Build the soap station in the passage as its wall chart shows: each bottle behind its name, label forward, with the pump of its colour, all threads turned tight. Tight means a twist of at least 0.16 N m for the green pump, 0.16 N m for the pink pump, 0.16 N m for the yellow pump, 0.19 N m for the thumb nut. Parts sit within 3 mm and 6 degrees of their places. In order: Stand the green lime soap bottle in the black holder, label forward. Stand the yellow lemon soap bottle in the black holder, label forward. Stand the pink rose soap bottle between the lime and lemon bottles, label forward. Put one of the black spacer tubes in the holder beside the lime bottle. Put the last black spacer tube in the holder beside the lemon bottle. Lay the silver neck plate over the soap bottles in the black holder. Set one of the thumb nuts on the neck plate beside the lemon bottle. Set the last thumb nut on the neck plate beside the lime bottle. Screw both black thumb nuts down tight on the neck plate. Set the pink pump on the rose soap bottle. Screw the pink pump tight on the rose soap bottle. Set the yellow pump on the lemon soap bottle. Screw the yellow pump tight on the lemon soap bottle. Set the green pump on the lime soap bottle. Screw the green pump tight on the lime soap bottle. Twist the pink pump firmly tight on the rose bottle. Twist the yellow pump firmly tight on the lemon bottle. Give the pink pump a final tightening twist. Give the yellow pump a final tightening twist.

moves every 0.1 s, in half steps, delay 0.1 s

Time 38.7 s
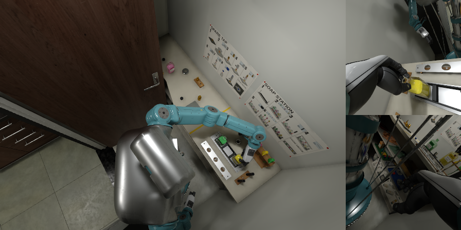C570 R521848222502600503550497586044t515518624i524576625m506576625e460763165 L601793283499600497524503597012t514468624i525442625m505441625e546737333

L500530497
L501532498t501487496m500506497
L500526500
L500518500
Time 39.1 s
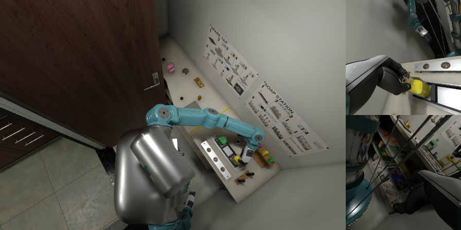C570 R521848222502600503550497586044t515518624i524576625m506576625e460763165 L601799283499600495525505597012t514468624i524442626m505441625e546739329

L500510500
hold
hold
Lt501490497i499505498m500505498
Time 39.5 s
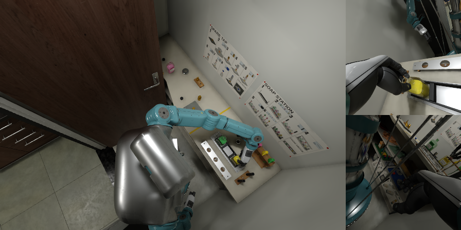C570 R521848222502600503550497586044t515518624i524576625m506576625e460763165 L601801283499600495525505597012t514468624i524442626m505441625e546739328

Lt500496499i500502499m500502499
Lt500501500i500499500m500499500
L500498500t500501500i500499500m500499500
Lt500502500i500498500m500498500
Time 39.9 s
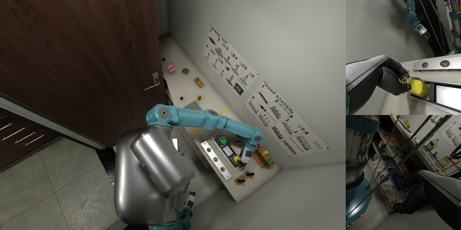C570 R521848222502600503550496586044t515518624i524576625m506576625e460763165 L601801283499600495525505597015t514470624i525440626m505439626e546739328

L500496500t500502500i500498500m500498500
L499478502t500505500i500494500m500495500
L498462506500496500500t501509500i499488500m500490500
L490462523502484501500t501513500i499484500m500486500
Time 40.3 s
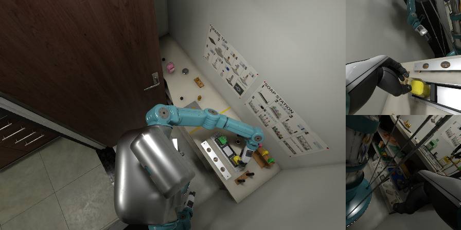C570 R521848222502600503550496586044t515518624i524576625m506576625e460763165 L601797283499600496524504597026t514475625i524434626m506434626e546739332

L477472545500468503500t501511500i499487500m501487500
L463480573500452503500e433528621
L454484591500438503500e413522633
L447486600500430503500
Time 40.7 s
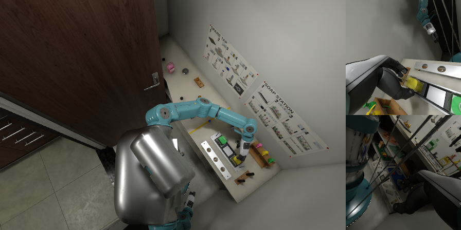C570 R521848222502600503550496586044t515518624i524576625m506576625e460763165 L596792295499600497497503600049t515485625i523421626m506421626e538743348

L442488602500428503500
L441490604500426503500
L443494605502426504500
L442496607502426504500
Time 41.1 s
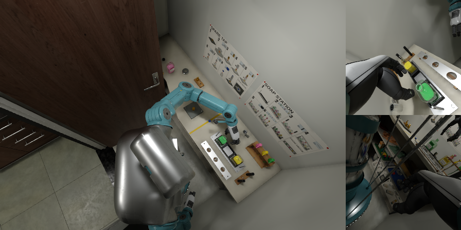C570 R521848222502600503550496586044t515518624i524576625m506576625e460763165 L584790317499600497445502584050t515486624i523421626m506421626e514743374

L440496608500426503500
L439496610500426503500
L438496609502426504500
L439498607502428504500
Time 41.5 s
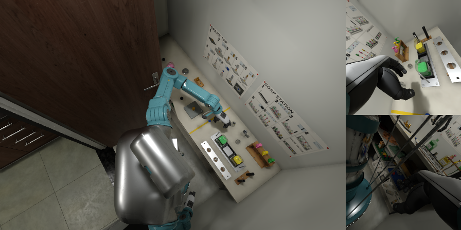C570 R521848222502600503550496586044t515518624i524576625m506576625e460763165 L571789341499600498409500543050t515486624i523421626m506421626e492730390

L441500604502430501500
L443500598502434501500
Re500500500 L444498594500436503500e502380504
L441500598500434503500
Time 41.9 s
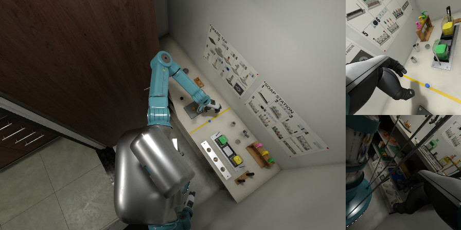C570 R521848222502600503550496586044t515518624i524576625m506576625e460763165 L557789365498600498401498488050t515486624i523421626m506421626e484698396

L437500606502430501500
L434500611504428501500
L434500611504428501500
L432502609502430501500
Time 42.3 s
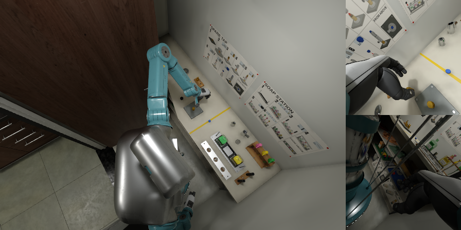C570 R521848222502600503550496586044t515518624i524576625m506576625e460763165 L545789386499600499416498446050t515486624i523421626m506421626e482687395

L432502609502430501500
L432502609504432501500
L430502608504432501500
L429502607503434502500
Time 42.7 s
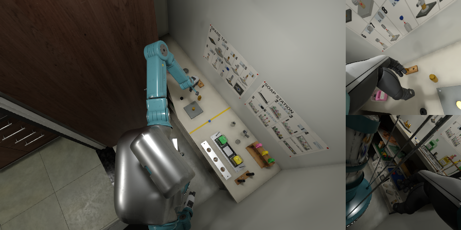C570 R521848222502600503550496586044t515518624i524576625m506576625e460763165 L528789412499600500459499409050t515486624i523421626m506421626e479681393

L430502608503434502500
L430504608503436500500
L427506606503436500500e510510503
L427506606504436501500
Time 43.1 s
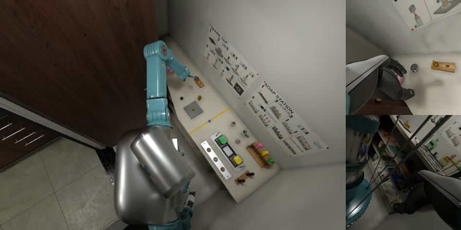C570 R521848222502600503550496586044t515518624i524576625m506576625e460763165 L513790436498600501507501400050t515486624i523421626m506421626e480681394

L430506605504438501500
L430506602503440500500
L428508601503440500500
L438508589503448500500
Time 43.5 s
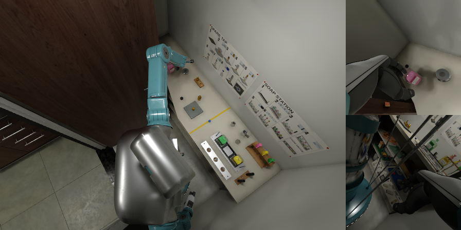C570 R521848222502600503550496586044t515518624i524576625m506576625e460763165 L500791456498600502545502411050t515486624i523421626m506421626e481688395

L456510562503464500500
L474508536502480501500
L486506517502490501500
L495504506
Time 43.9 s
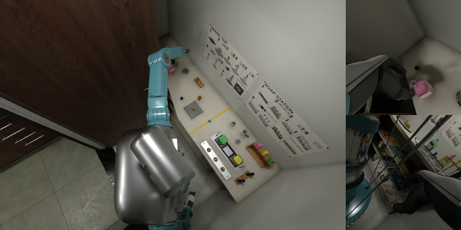C570 R521848222502600503550496586044t515518624i524576625m506576625e460763165 L491793468498600502565503424050t515486624i523421626m506421626e481701396

hold
L500500500
hold
L500500500500498500500
hold
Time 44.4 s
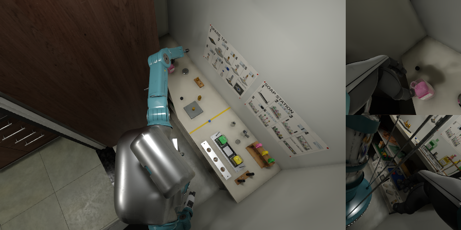C570 R521848222502600503550497586044t515518624i524576625m506576625e460763165 L491793468498600502566503425050t515486624i523421626m506421626e481702396

L500500500500500500500
hold
L500500500
L503508500t500494500i500505500m500506500
L507526501t500488500i500511500m500511500
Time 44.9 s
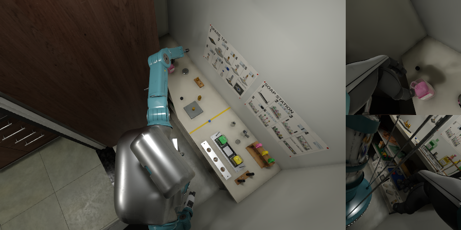C570 R521848222502600503550496586044t515518624i524576625m506576625e460763165 L491793468498600503566503425050t515486624i523421626m506421626e481702396

L507540501t500487500i500513500m500513500
L503546500t500488500i500514500m500513500
L500538500t500489500i500507500m500512500
Lt500494500i500507499m500506499
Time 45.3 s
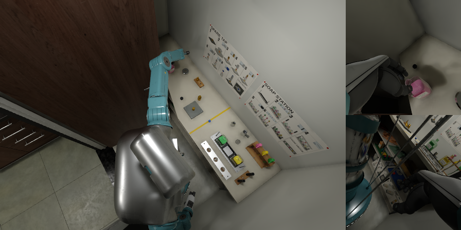C570 R521848222502600503550497586044t515518624i524576625m506576625e460763165 L492800468498600502566503425023t515473625i524434626m506434626e482710396

Lt500499499i500505499m500501499
Lt500492497i500506498m500505497
L500502500t501483494i499509497m499509496
Lt502482494m499509496
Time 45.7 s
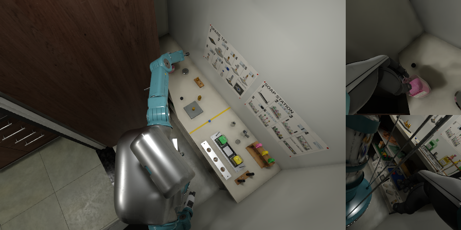C570 R521848222502600503550497586044t515518624i524576625m506576625e460763165 L492803468498600502566503425014t515468624i524440625m507440625e482713395

Lt502482493i498508497m499509496
Lt502482494i498509497
hold
hold
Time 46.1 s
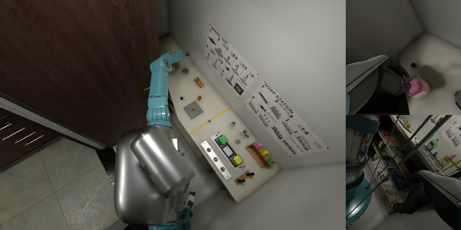C570 R521848222502600503550497586044t515518624i524576625m506576625e460763165 L492803468498600502566503425012t515467624i524441625m506440625e482713395

L500488500
L500468500
L508452493500502500500
L523448477500508500500t502480493i498510496m500510496
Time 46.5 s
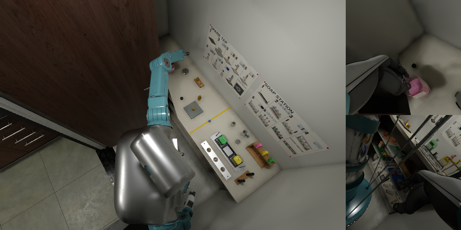C570 R521848222502600503550497586044t515518624i524576625m506576625e460763165 L492800468498600503566503425012t515467624i524441625m506440625e481710396

L542454457500514500500t503478492i497511496m500511496
L565464434499522502500t503477491i497512496m500512495
L581472419497528500500
L586476413498530499500t502478492i498512496m500511495
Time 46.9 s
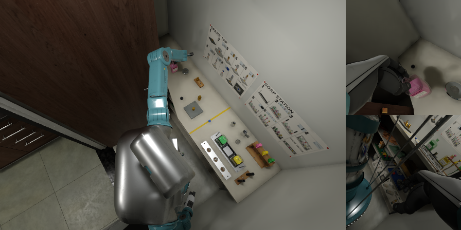C570 R521848222502600503550497586044t515518624i524576625m506576625e460763165 L503790457497600503556504417011t516467624i524441625m506440625e481692396

L586480413498530499500t502480492
L586484410497528500500t502481493i498510496m499510495
L586486410497528500500t502482494m499509496
L584488409498530499500t502483494i498509496
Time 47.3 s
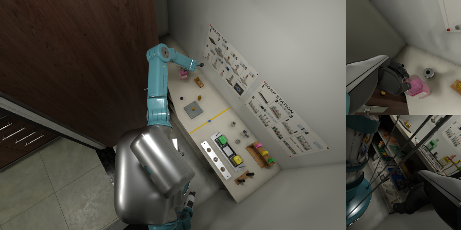C570 R521848222502600503550497586044t515518624i524576625m506576625e460763165 L519786440498600503539503408012t515467624i524441625m507440625e481688395

L584490409500530500500i498509497
L584490409499530502500
L583490407497530500500t502481494
L580492408498530499500
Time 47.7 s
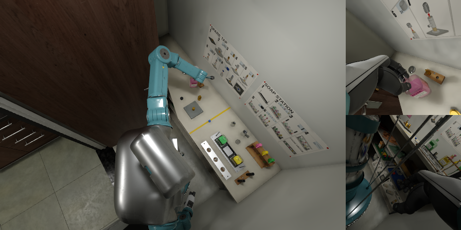C570 R521848222502600503550497586044t515518624i524576625m506576625e460763165 L537784420498600503518503402012t516467624i524441625m506440625e482695396

L581494406498530499500
L581494406498530499500
L580494405500530500500t501483494
L578494404500530500500
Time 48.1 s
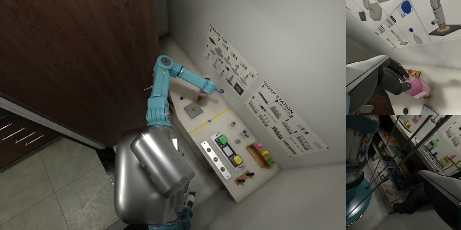C570 R521848222502600503550497586044t515518624i524576625m506576625e460763165 L554782400499600502495502400012t516467624i524441626m506440625e486715395

L577496402500530500500
L575496401498530499500e566560461
L572496399498530499500e569548458
L570496398500530500500t501484495i498509497m500508497e571542452
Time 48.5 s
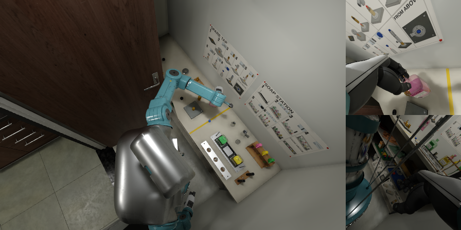C570 R521848222502600503550497586044t515518624i524576625m506576625e460763165 L571781379500600503473502404012t516467624i524441626m506440625e499733387

L569498396500530500500e571538449
L567498395498530499500e568530446
L563500394498530499500e564524444
L558500390500530500500t501485495e563518440
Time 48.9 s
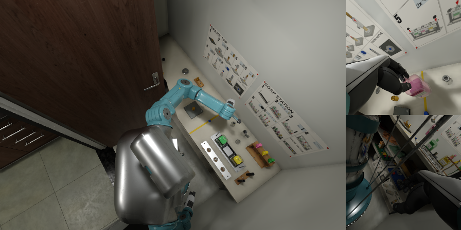C570 R521848222502600503550497586044t515518624i524576625m506576625e460763165 L586781356500600502453502412012t515467624i524441626m507440626e514741376

L551502387500530500500i498508497e558516439
L545504385500528497500m499507497e552514437
L534508382500528497500e545514436
L518512380498526499500e536514434
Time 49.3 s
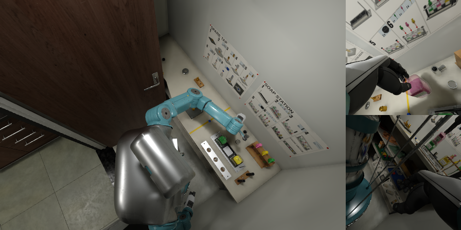C570 R521848222502600503550497586044t515518624i524576625m506576625e460763165 L597781332501600503435503424012t515468624i523440625m507440626e527745362

L496518382498522499500e525520439
L472528389500518497500t502484494i499509497m500508496e509526446
L460536412500512497500
L465540447
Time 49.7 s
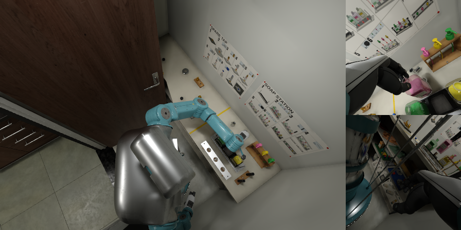C570 R521848222502600503550497586044t515518624i524576625m506576625e460763165 L597785307502600503423503437012t515467624i523440625m506440626e533749348

L479534476t501482494i498510497m500509496
L489520491t501481493i498511496
L495508496m499510496
L497502498t502481493i498510496
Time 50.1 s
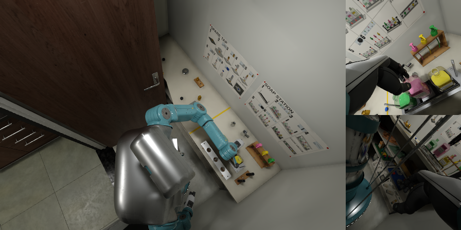C570 R521848222502600503550497586044t515518624i524576625m506576625e460763165 L591792300503600502422504438012t515467624i524441626m507440625e531753344

hold
hold
hold
hold
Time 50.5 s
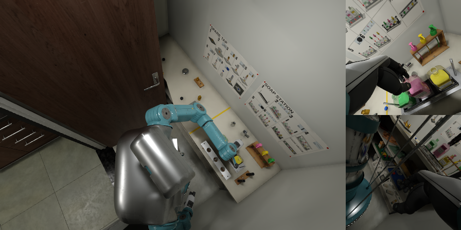C570 R521848222502600503550497586044t515518624i524576625m506576625e460763165 L591793299503600502422504438011t515467624i524441625m506440626e530753344

L499510502504496501500
L497520500507492501500
L497528498506492499500
L500534497
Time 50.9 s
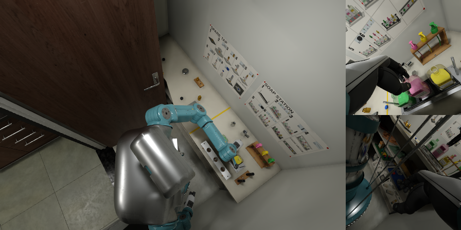C570 R521848222502600503550497586044t515518624i524576625m506576625e460763165 L591796299503600505424505435011t515467624i524441625m506440626e530755342

L500530500t502482494
L499522502
L500512500
hold
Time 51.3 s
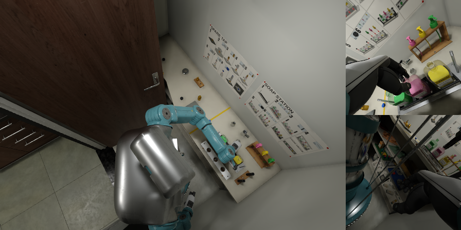C570 R521848222502600503550497586044t515518624i524576625m506576625e460763165 L591801299503600506425506435011t516467624i524441625m506441626e529756341

hold
Lt501491498i499505499m500505498
L500500500t500501500i500501500m500501500
Li500499500m500499500
Lt500501500i500498500m500498500
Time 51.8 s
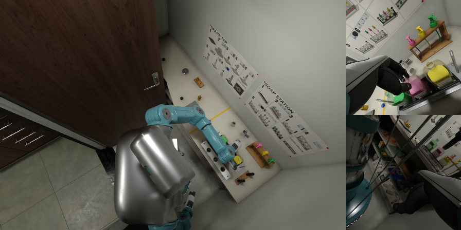C570 R521848222502600503550497586044t515518624i524576625m506576625e460763165 L591801299503600506425506435014t515469624i524440626m506440626e529756341

Lt500501500i500498500m500498500
L498498499t500502500i500497500m500497500
L498480499t500508500i500490499m500490499
L496462502500504500500t500513500i499485499m500484499e509486515
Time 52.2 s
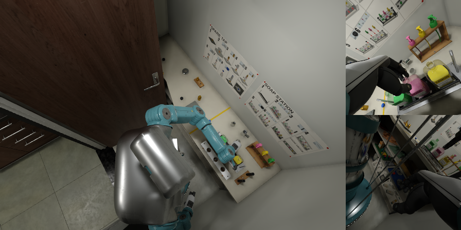C570 R521848222502600503550497586044t515518624i524576625m506576625e460763165 L590800299503600506424506435022t515472624i525435625m506435626e529756341

L483462509500522500500i499488500m501487499
L465476516499542502500m501494500
L448486520498558503500
L437492525499570504500
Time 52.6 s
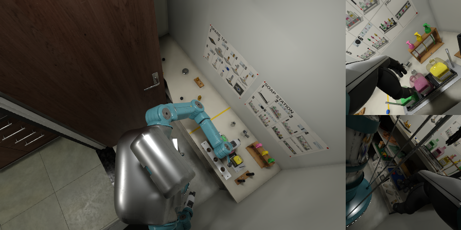C570 R521848222502600503550496586044t515518624i524576625m506576625e460763165 L586794301504600504412505452044t515482624i524424625m506423625e528753349

L433498527499574504500e442454610
L433500527498574503500e440442605
L435504525498576503500
L435506525498576503500
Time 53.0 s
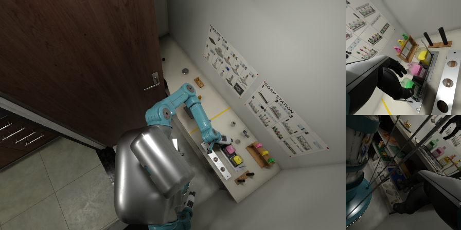C570 R521848222502600503550496586044t515518624i524576625m506576625e460763165 L570794308503600502401503512045t515483624i524424625m507423625e512741377

L433506527496576502500
L436506526496574502500
L449508523497562500500
L464510517497546500500
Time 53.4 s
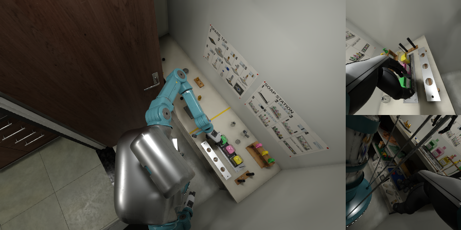C570 R521848222502600503550496586044t515518624i524576625m506576625e460763165 L556795313503600499420503560045t515483624i524424625m507423625e501727389

L480508510497524500500
L495504503498508499500
hold
hold
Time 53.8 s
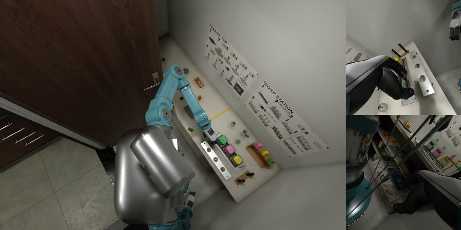C570 R521848222502600503550497586044t515518624i524576625m506576625e460763165 L554796314503600497428504569045t515483624i524424625m507423625e499724390

L500500500
Le494508498
L500500500502500501500e485520496
Le479528494
Le477530494
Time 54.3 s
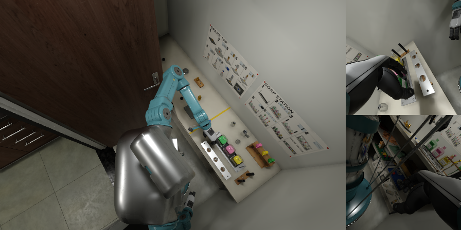C570 R521848222502600503550497586044t515518624i524576625m506576625e460762165 L554796314503600498428504569045t515483624i524424625m507423625e497726390

Le473534492
Le473536489
Le470538487
Le470542484
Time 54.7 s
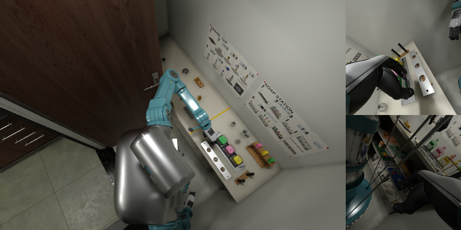C570 R521848222502600503550496586044t515518624i524576625m506576625e460763165 L554796314502600498428503569045t515483624i524424625m507423625e492733388

Le466546478
Le465550473
Le463552466
Le462558458
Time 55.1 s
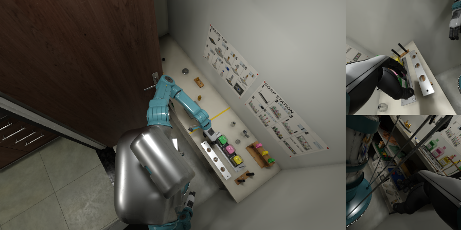C570 R521848222502600503550497586044t515518624i524576625m506576625e460763165 L554796314502600498428503569045t515483624i524424625m507423625e483746381

L500500500500500500500e464560449
Le464562442
Le469562432
Le471560424
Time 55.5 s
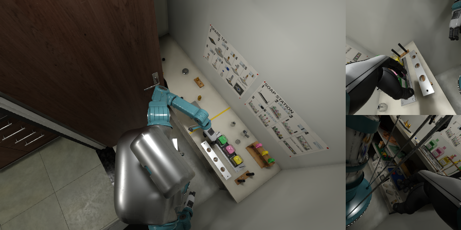C570 R521848222502600503550496586044t515518624i524576625m506576625e460763165 L554796314502600497428504569045t515483624i524424625m507423625e477756373

Le477556416
L500500500e484552411
Le490544413
Le496524443
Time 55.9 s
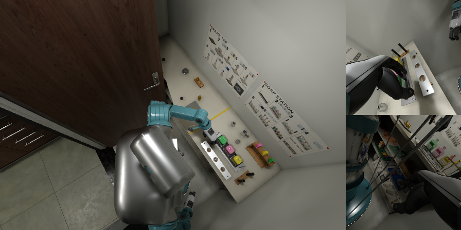C570 R521848222502600503550497586044t515518624i524576625m506576625e460763165 L554796314503600497428504569045t515483624i524424625m507423625e472768355

hold
hold
hold
L476514499500498500500
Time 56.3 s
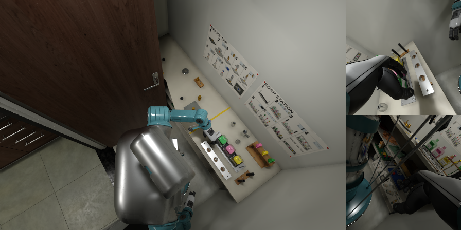C570 R521848222502600503550497586044t515518624i524576625m506576625e460762165 L554796314502600497428504569045t515483624i524424625m507423625e471771348

L450532496500496500500
L427556493500496500500
L413576488500496500500e389474469
L408588484500494500500
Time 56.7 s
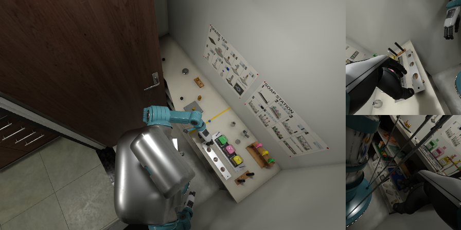C570 R521848222502600503550496586044t515518624i524576625m506576625e460762165 L544803313502600498426503568045t515483624i524424625m507423625e459769347

L410592482500494500500
L414596480500494500500
L419600480500494500500
L426604478500496500500e464480472
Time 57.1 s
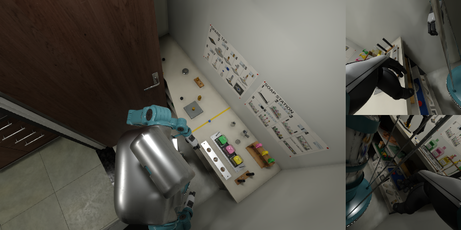C570 R521848222502600503550496586044t515518624i524576625m506576625e460763165 L525822310503600497423504564045t515483624i524424625m507423625e438761340

L436602478500496500500e480492477
L455586483500496500500e499502489
L475564490
L490534497
